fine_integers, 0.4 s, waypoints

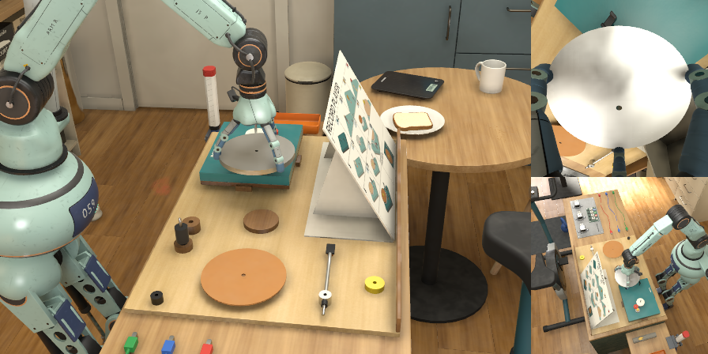R 492 70 126, 0 -1 -100, 97 25 0, 142, tips 0 -91 140, 78 45 141, -79 45 141. Base. Camera 760 -1206 869, -16 83 -53, 99 16 -5
49232,6952,12614,19153,24814,-42,14210,0,-9086,14046,7832,4524,14081,-7891,4493,14083,0,0,0

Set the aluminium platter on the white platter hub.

47201,16607,15259,19177,24862,1,14170,0,-6828,14765,4855,2741,15017,-4859,2629,15050,1,-2,0
